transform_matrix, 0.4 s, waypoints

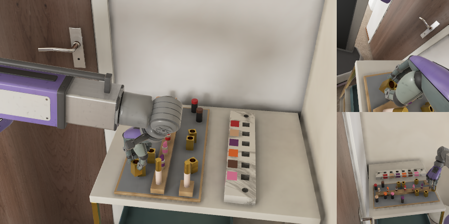R 485 217 911, 0 0 -100, -85 53 0, 17, tips 15 31 122, 23 64 122, 6 63 123, -8 30 71, -17 30 62. Base. Camera 874 -530 1619, -31 77 -55, 93 37 0
matrix: -0.532 -0.847 0.000 0.485 -0.847 0.532 -0.003 0.217 0.003 -0.002 -1.000 0.911; gripper: 0.017; thumb: 0.015 0.031 0.122; index: 0.023 0.064 0.122; middle: 0.006 0.063 0.123; ring: -0.008 0.030 0.071; little: -0.017 0.030 0.062
base: 0.000 0.000 0.000

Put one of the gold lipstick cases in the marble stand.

matrix: -0.683 -0.731 -0.002 0.532 -0.731 0.683 0.002 0.249 0.000 0.003 -1.000 0.981; gripper: 0.003; thumb: 0.016 0.046 0.117; index: 0.022 0.058 0.121; middle: 0.005 0.055 0.120; ring: -0.008 0.028 0.066; little: -0.016 0.031 0.059
